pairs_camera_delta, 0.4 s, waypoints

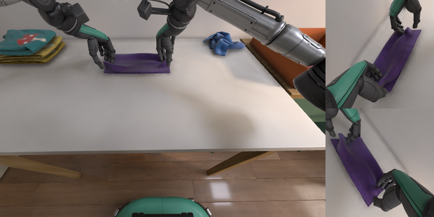R 10 -190 455, 6 67 74, -43 -65 62, 33, tips 15 23 124, 21 71 125, 4 71 125, -13 71 122, -27 73 109. L -219 -177 448, -4 66 75, -46 65 -60, 32, tips 15 -23 125, 21 -70 125, 4 -71 125, -12 -71 122, -28 -72 109. Base. Head 0 32. Camera 1085, 0 -59 -81

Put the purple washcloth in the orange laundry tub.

R: position x=+0 y=-6 z=-12 rotation rx=+2.0 ry=-2.0 rz=-1.0 grip=-1 thumb thumb_x=+0 thumb_y=+0 thumb_z=+0 index index_x=+0 index_y=+0 index_z=+0 middle middle_x=+0 middle_y=+1 middle_z=+0 ring ring_x=+0 ring_y=+0 ring_z=+0 little little_x=+0 little_y=+0 little_z=+0 | L: position x=-1 y=-6 z=-12 rotation rx=+2.0 ry=+0.8 rz=-0.6 grip=-1 thumb thumb_x=+0 thumb_y=+0 thumb_z=+0 index index_x=+0 index_y=-1 index_z=+0 middle middle_x=+0 middle_y=+0 middle_z=+0 ring ring_x=+0 ring_y=+0 ring_z=+0 little little_x=+0 little_y=+0 little_z=+0 | base forward=+0 left=+0 turn_left=+0.0
